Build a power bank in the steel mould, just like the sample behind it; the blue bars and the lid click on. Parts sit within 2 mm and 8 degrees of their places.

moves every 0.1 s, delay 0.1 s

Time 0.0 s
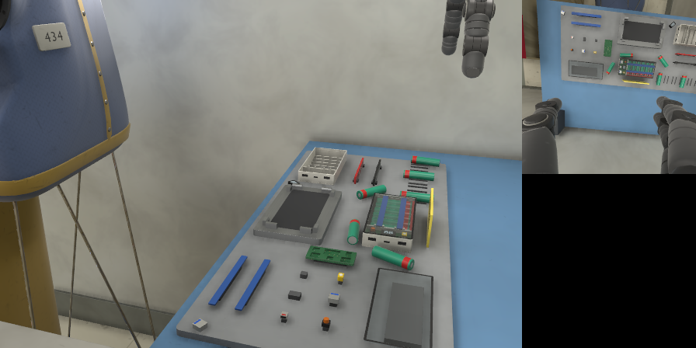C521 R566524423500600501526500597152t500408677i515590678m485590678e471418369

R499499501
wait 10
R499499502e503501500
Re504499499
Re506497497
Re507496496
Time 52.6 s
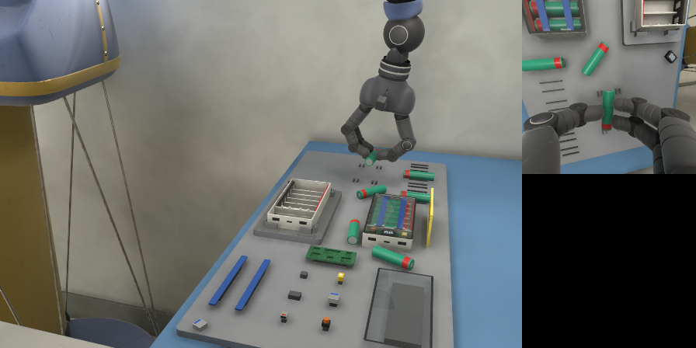C521 R556592512487598513415482550010t500481659i515514660m485514660e501470425

R466500477505540503500
R465500477505540503500
R465499477506539502500
R465499477506539501500e452522444
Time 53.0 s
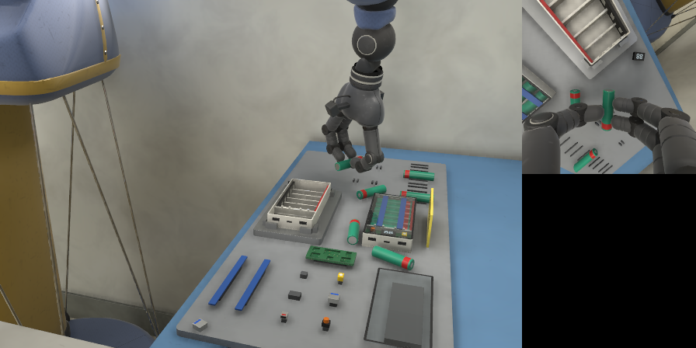C521 R543592503494597525457475587010t500481659i515514660m485514660e486480398

R466499478505539500500e452519450
R468499481505536499500e455518458
R473500485504529499500e462520468
R480501489503521500500e471517477
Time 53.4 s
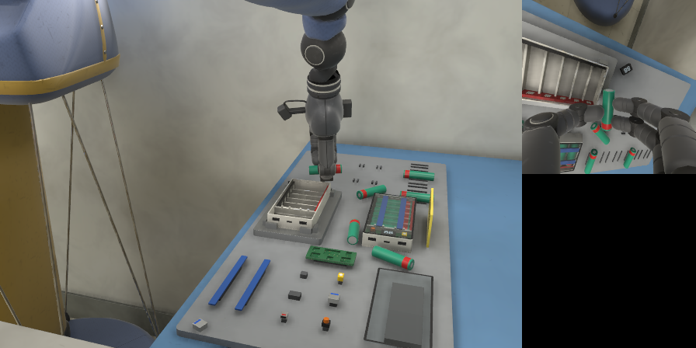C521 R529592493511595530509469595010t500481659i515514660m485514660e467487377

R490503494502512500500i500497499m500494497
R495507498501505500500
hold
R499501501
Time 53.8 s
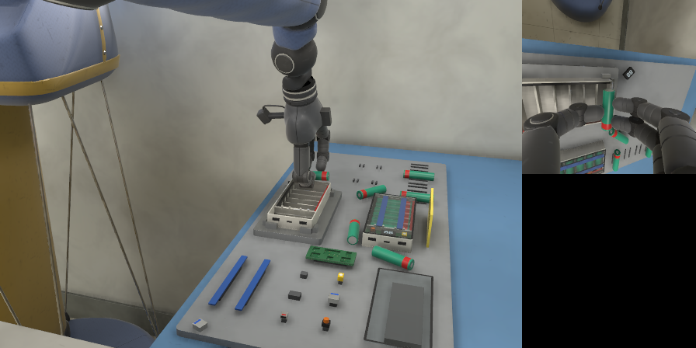C521 R524594489517594531528466590010t500481659i515514660m485514660e459492371

hold
hold
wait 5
R500498502
hold
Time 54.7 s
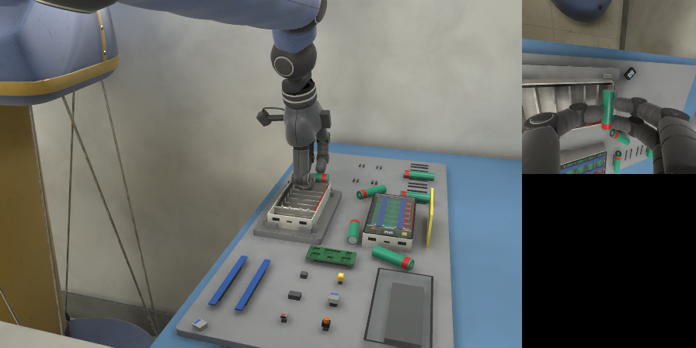C521 R524595489517594531528466590010t500481659i515514660m485514660e459493371

hold
hold
R499501501
R499503501499499499500
R499504501
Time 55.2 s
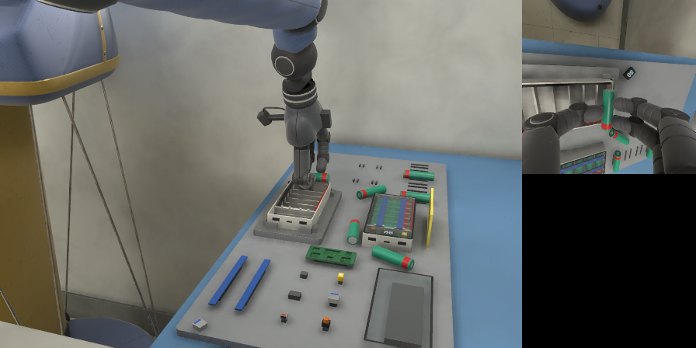C521 R524595490517594531528466590010t500481659i515514660m485514660e459493371

R499504502500499499500
R497503502
R496502502
R497501502501499503500
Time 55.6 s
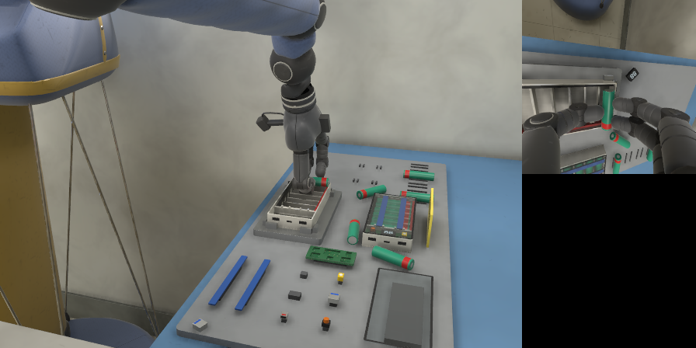C521 R524597490518594530526466590010t500481659i515514660m485514660e459494371

R499501502501499506500
R500502502501499506500
R500502501501499504500t500504498i500498499m500495497
Rt500502499i500499500m500499499
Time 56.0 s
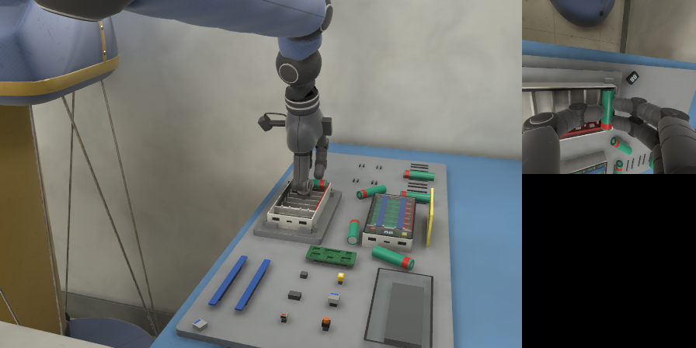C521 R523598490512594532527466590010t500481659i515514660m485514660e460495372

Rt500499500i500501500m500501500
Rt500498499i500503500m500503500
Rt500497500i500504500m500504500
Rt500498500
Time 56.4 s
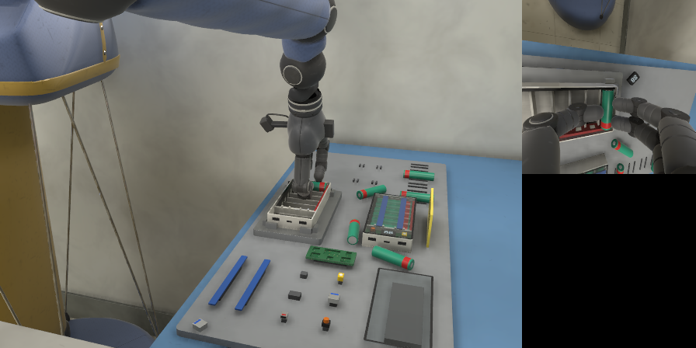C521 R523599490510594533527466590012t500480659i515515660m485515660e460495372

hold
Ri500502501
hold
hold
R499494501t500501500
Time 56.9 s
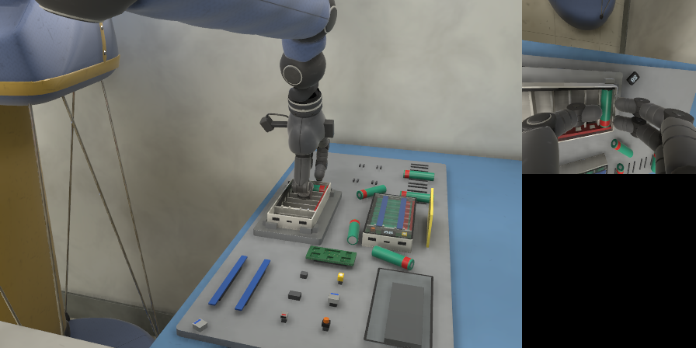C521 R523599490510594533527466590017t500478659i515518660m485518660e460495372

R500489501t500497500i500506500m500505500
R502482503t500496500m500506500
R506478505499500501500
R518482510497500501500t500499500e520487515
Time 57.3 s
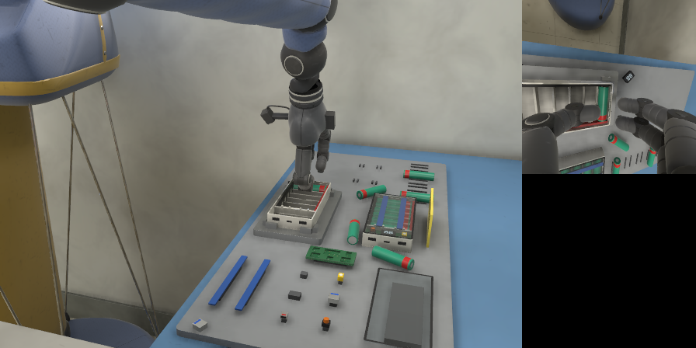C521 R524594490510594533527466590024t500475659i515523660m485522660e460493372

R531490515495500502500e534487529
R544496521493500503500e545489542
R553498525491501502500e550489552
R555498527490501502500e551490560
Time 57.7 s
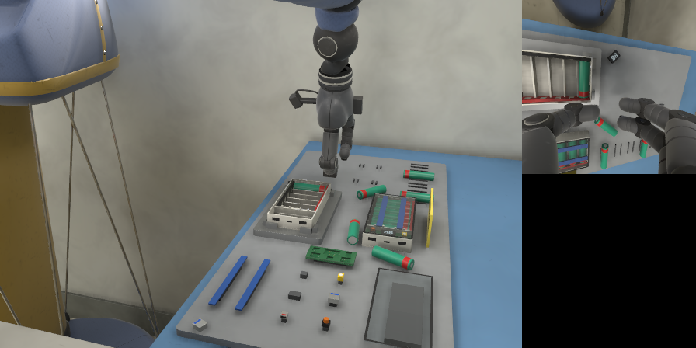C521 R539590497507596526528473592026t500475659i515524660m485524660e473488384

R556497527490500502500e549488565
R556498527491500502500e545488567
R555499526491500502500e542489571
R554498525491500501500
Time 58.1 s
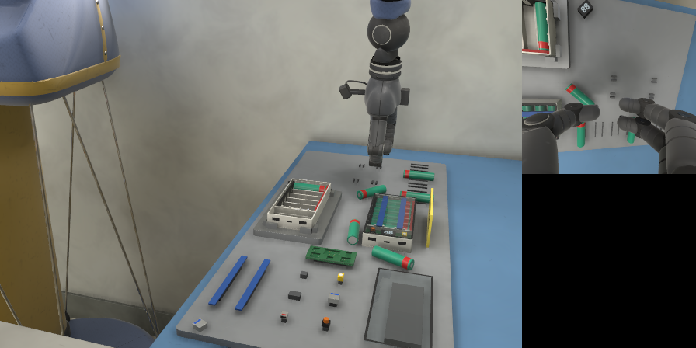C521 R562590507503599513530486595026t500475659i515524660m485524660e493483410

R551500524491500501500
R542507521492501501500e525490570
R532513516494501500500e519485559
R518514508496500499500e510487539
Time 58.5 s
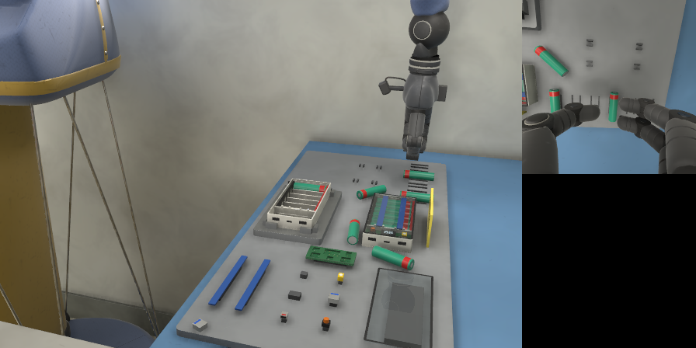C521 R582592516499600503530498595026t500475659i515524660m485524660e506478440

R507512502e506496519
R501505500
R499502500
hold
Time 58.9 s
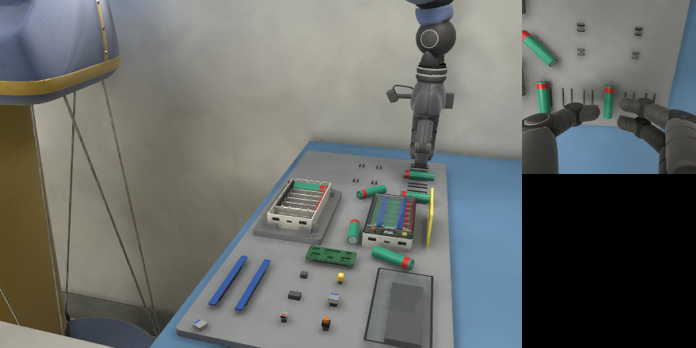C521 R586596518499600500530500595026t500475659i515524660m485524660e509474450

hold
hold
R499499501
hold
hold
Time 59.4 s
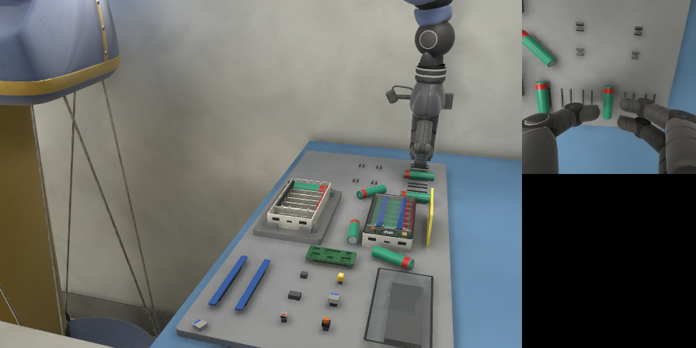C521 R586597518500600500530500595026t500475659i515524660m485524660e509475450

hold
R499502500
R499506500
R499512500
R499515500
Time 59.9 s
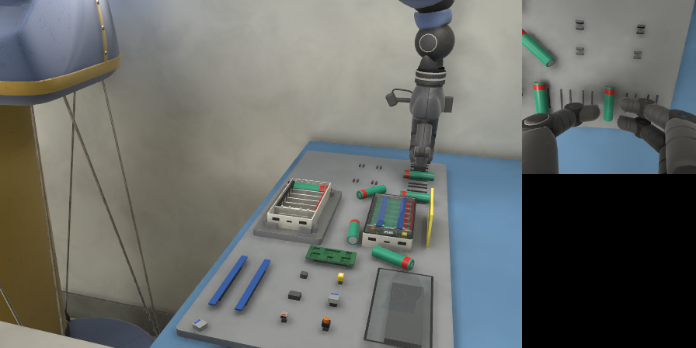C521 R586599517500600500530500595026t500475659i515524660m485524660e509476450

R499513500
R499508501
R499503502
hold
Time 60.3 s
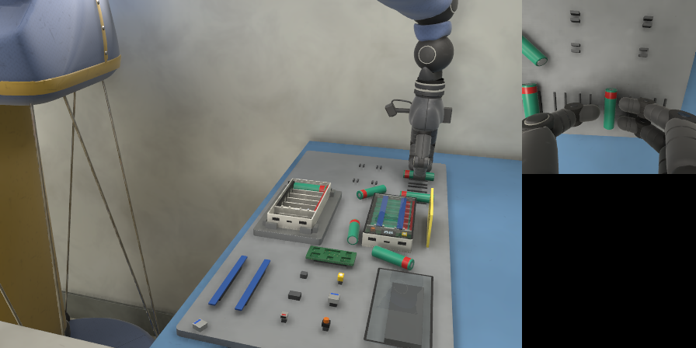C521 R586604517500600500530500595026t500475659i515524660m485524660e509479450

R499499501
Rt500506500i500495500m500495500
hold
Ri500495500m500495500
Rt500503500i500495500m500495500
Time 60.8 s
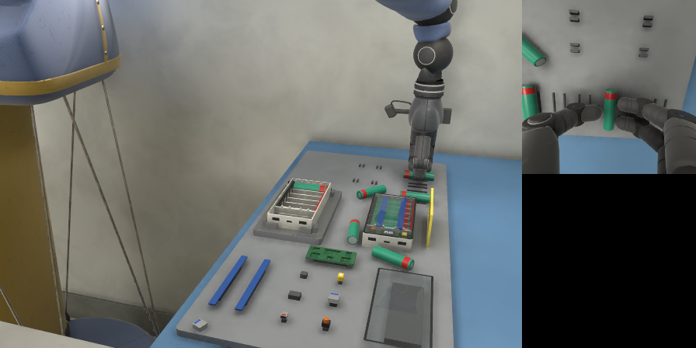C521 R585604517500600500530500595019t500479659i515521660m485521660e509480450

Rt500502500i500495500m500495500
Rt500503500i500495500m500495500
Rt500504500i500499500m500498500
Rt500499499i500499499
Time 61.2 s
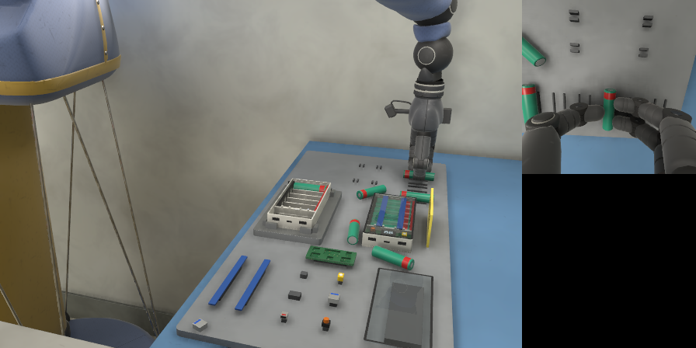C521 R586604517500600500530500595011t500482659i515516661m485516660e509480450

Rt500501498i500497498m500498498
Rt500502497i500496497m500496497
Rt500504498i500496498m500496498
hold
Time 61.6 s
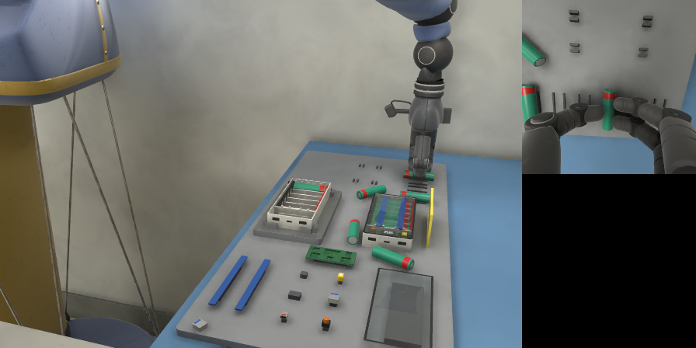C521 R586604517500600500530500595011t500482658i515516660m485516660e509480450

hold
hold
R499494501
R499488500
R496478498500496500500
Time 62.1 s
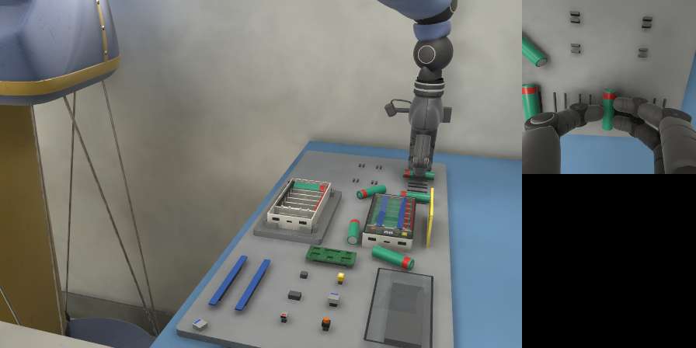C521 R585603517500600500530500595011t500482659i515516660m485515660e509479450

R492472495501491500500
R485474489502481500500e494478477
R477482484503472501500e491477471
R472490479504465501500
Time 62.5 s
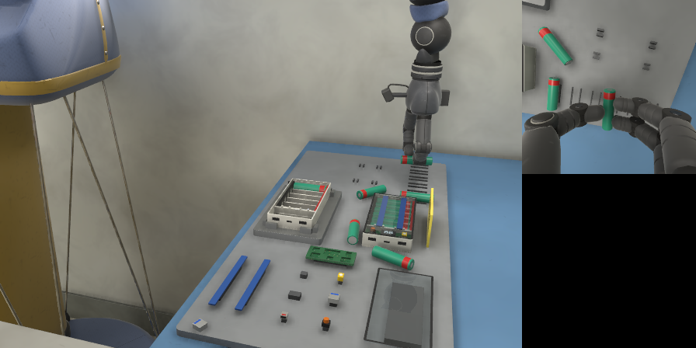C521 R581594513500600502511498599011t500482659i515515660m485515660e507472443

R469496476504461502500
R468498476504459503500
R468500476503459504500
R469499477503459504500e492482485
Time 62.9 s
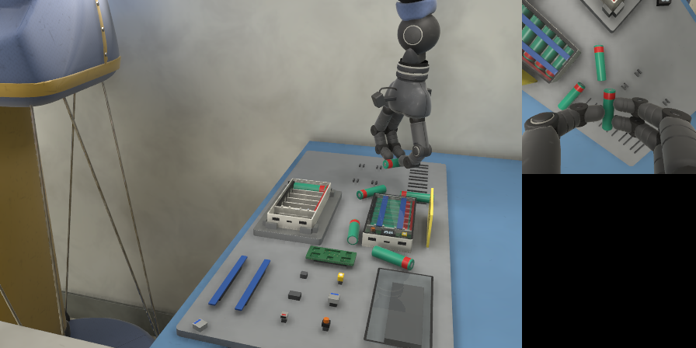C521 R568592504495600507456492589011t500482659i515515660m485515660e502464429

R468499476502459505500
R469498477502460505500
R468500477501459505500
R469499476500459505500
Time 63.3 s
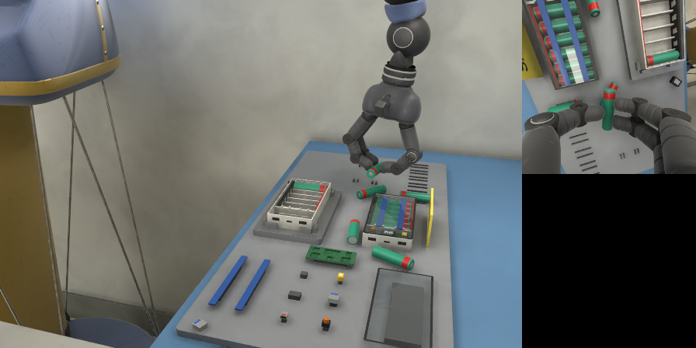C521 R555592493486599505414486549011t500482659i515515660m485515660e498456423

R468499477499459506500e499487503
R468498478499460506500e499493501
R468499478498460506500
R468499477497460505500
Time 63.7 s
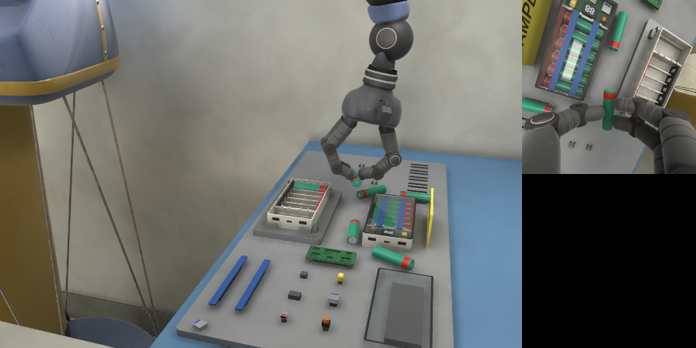C521 R542592483480598494403479492011t500482659i515515660m485515660e496449421

R468498478497459504500e499488504
R467498478496459504500e497495496
R467499478495460503500
R467499478495460503500
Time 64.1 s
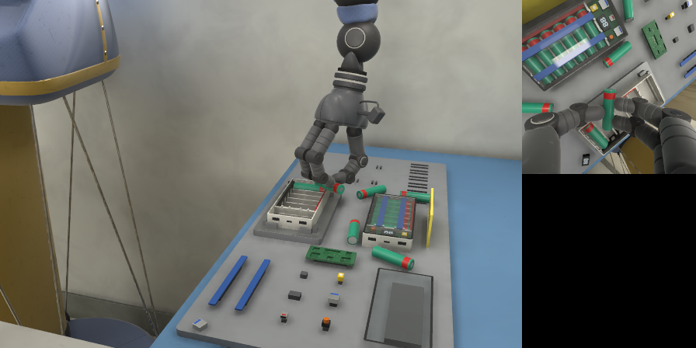C521 R528592472483596478425473440011t500482659i515515660m485515660e495443421

R469498480495462502500
R474499484496469502500
R480501488497477501500i500496499m500495498e497501494
R489504493498487500500e498512489
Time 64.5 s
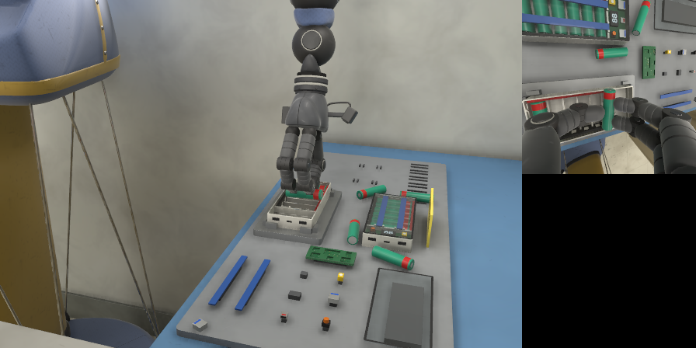C521 R517593464495594467464467413011t500482659i515515660m485515660e493437420

R495507497499495500500e500518490
R499505500e502515497
hold
R499498502499500500500
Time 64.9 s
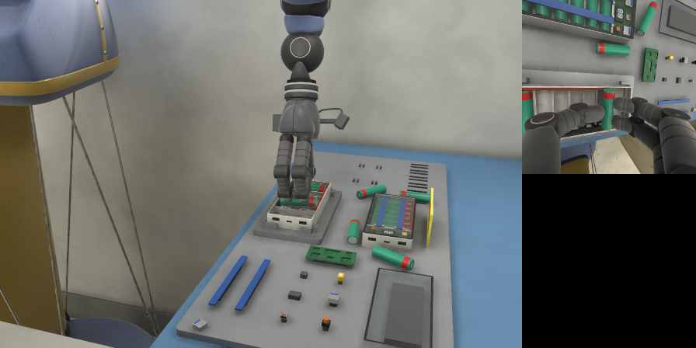C521 R515595462497594465471466411010t500482659i515515660m485515660e493442417

hold
hold
hold
hold
R499500502
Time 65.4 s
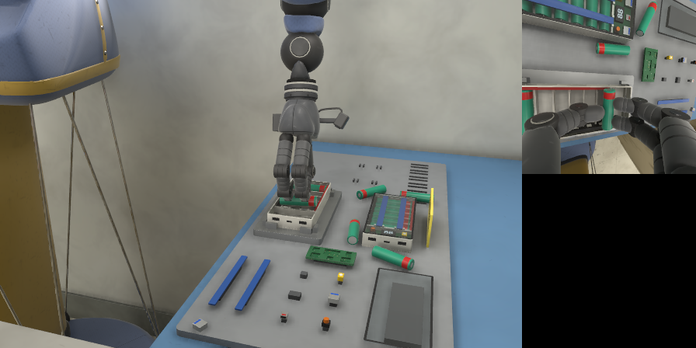C521 R515595462497594465471465411010t500482659i515515660m485515660e493442418

R499502503
R499503504500500499500
R499503503
R497502502
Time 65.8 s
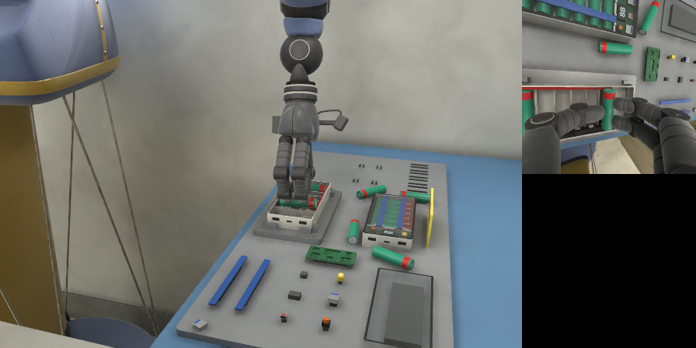C521 R515596463498594465471466411010t500482659i515515660m485515660e493443418

R496501502
R497501502501501503500
R498501501502501506500
R500502501502501506500
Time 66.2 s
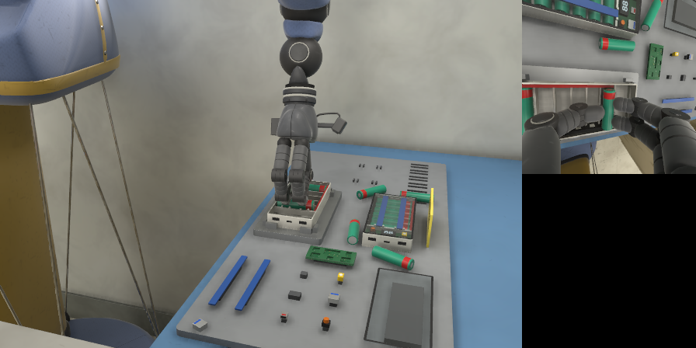C521 R514597463496594465471466411010t500482659i515515660m485515660e494444418

R500502501501501504500t500504498i500497499m500497499
Rt500501499i500499499m500499499
Rt500499500i500501500m500501500
Rt500498500i500502500m500502500
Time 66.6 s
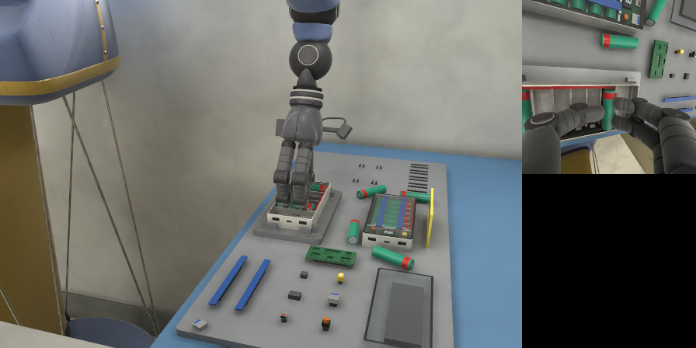C521 R514598463490594467472466410011t500482659i515515660m485515660e494445418

Rt500497500i500503500m500503500
Rt500498500i500504500m500503500
hold
hold
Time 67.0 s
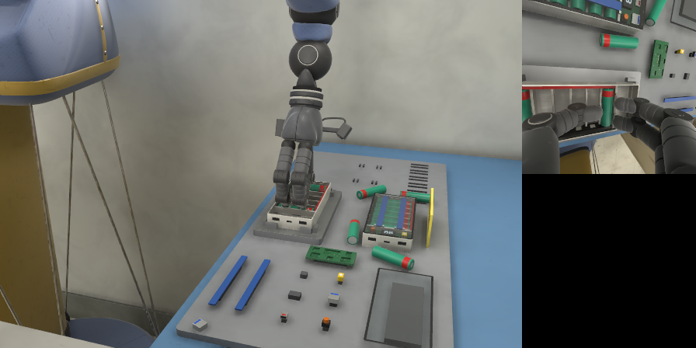C521 R514599463490594467472466410016t500479659i515518660m485518660e494445417

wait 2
R499494501
R499489501t500496500i500503500m500504500
R500485502500501500500i500505500m500505500
R502484503501504500500i500504500
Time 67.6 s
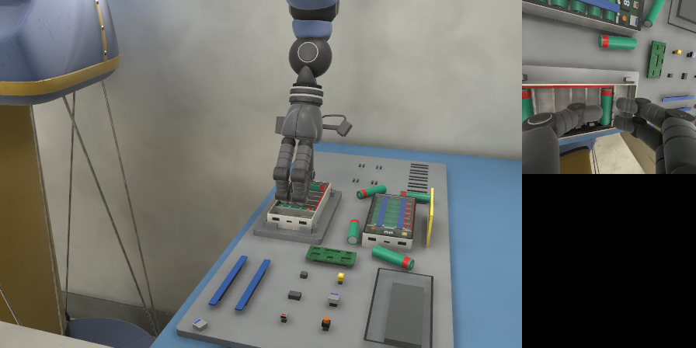C521 R514597463490594467472466410018t500478659i515520660m485519660e493444417

R507488506503511499500
R512494509505519498500
R517498512506528496500
R521499515507535495500e492516479
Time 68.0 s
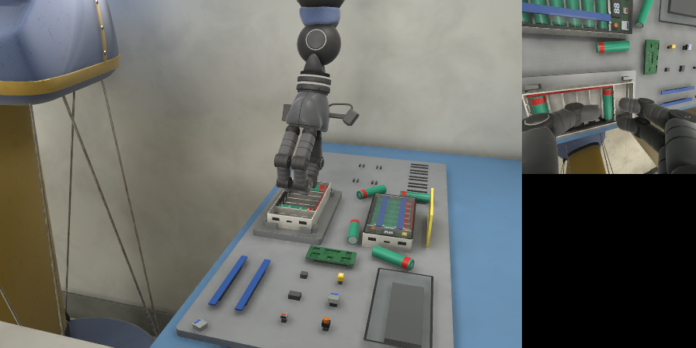C521 R517592466487595473458470415025t500475659i515524660m485523660e491443413

R522499517508538494500e491517479
R523498517507539492500
R523498518506539491500
R522499518504539490500
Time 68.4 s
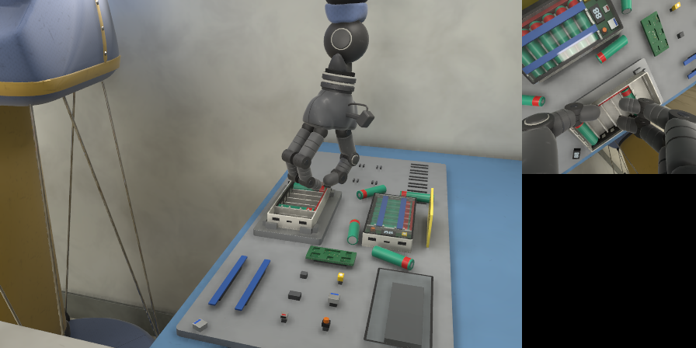C521 R527592472486598490417482447025t500475659i515524660m485523660e488449405

R522498518503539489500
R522499519502538489500e499514495
R522499519500538489500
R522499520499539489500
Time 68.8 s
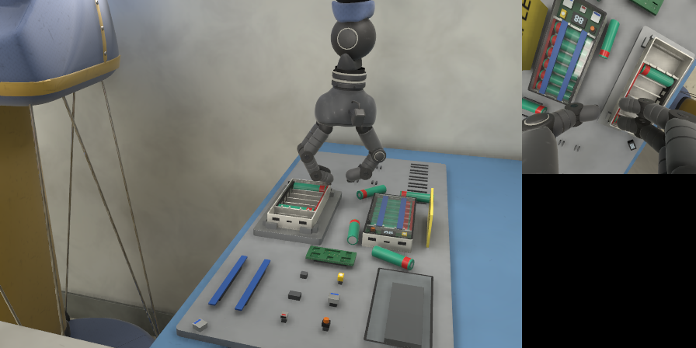C521 R537592480497600500400497500025t500475659i515524660m485523660e486456401

R522499520497539490500
R522498520496539490500e519507529
R521499521494538491500e523505538
R521499519493535492500e524507542
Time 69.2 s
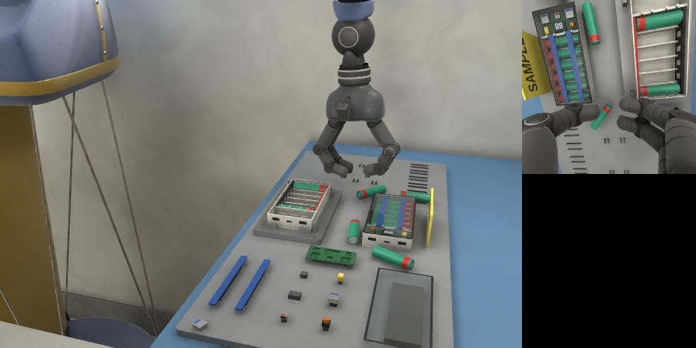C521 R547592488510599494417512554025t500475659i515524660m485523660e492460409

R517503516494529494500e522503543
R512507511495521496500e517495538
R505510507497512498500e511498526
R502508503e505504511
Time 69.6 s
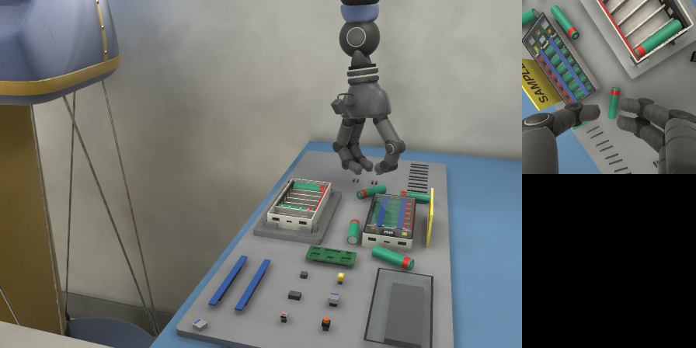C521 R554594493512597481448523582025t500475659i515524660m485523660e500460426

R499505501e502504504
Re501502502
hold
hold
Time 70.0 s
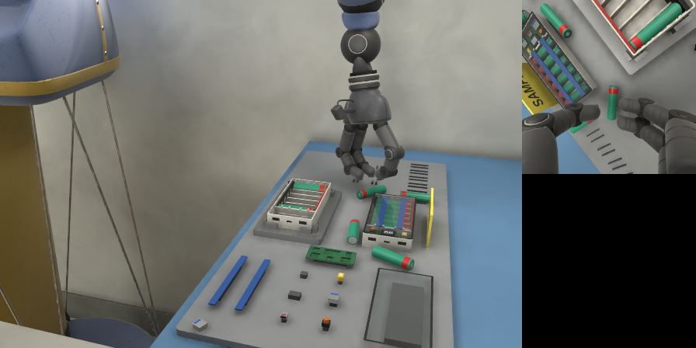C521 R555597494512597479451524584025t500475659i515524660m485523660e502460429

hold
hold
R500502500
R500506500
R499512500
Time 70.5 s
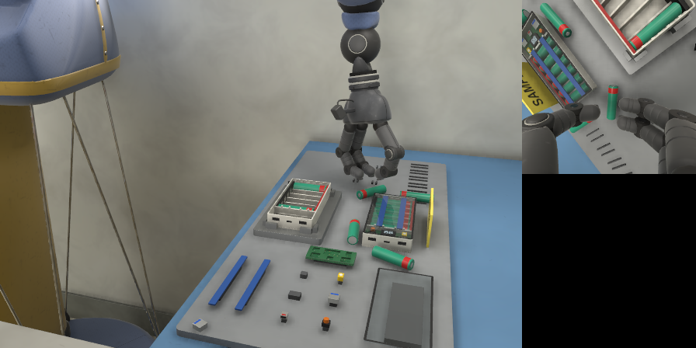C521 R555597494512597479451524584025t500475659i515524660m485523660e502461429

R499515501
R499513501
R499508502
R499503502
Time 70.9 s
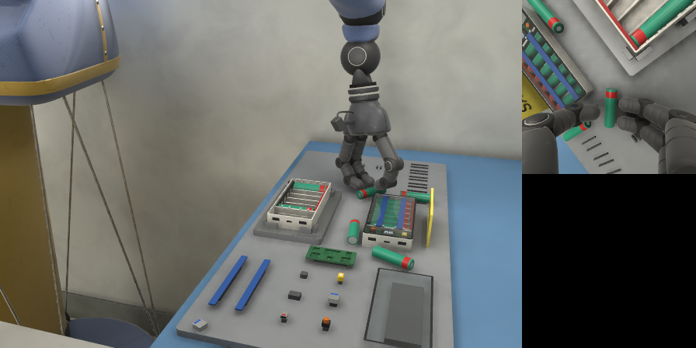C521 R555603494512597479451524584025t500475659i515524660m485523660e502465430

hold
hold
Rt500506500i500495500m500496500
Rt500507500m500495500
Ri500495500m500495500
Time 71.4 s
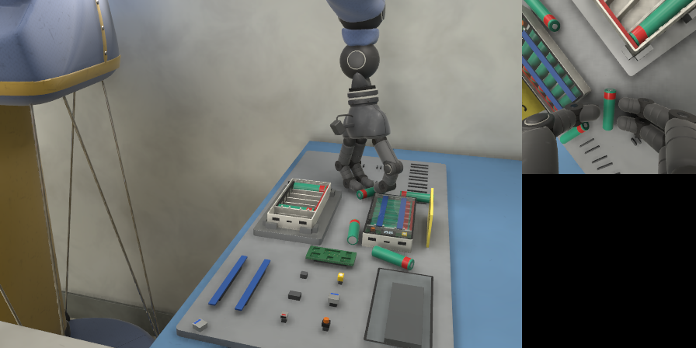C521 R555604494512597479451524584024t500476659i515523660m485523660e502466430

Rt500504500i500495500m500495500
Ri500495500m500495500
Rt500502500i500495500m500495500
Rt500499499i500499499m500500499
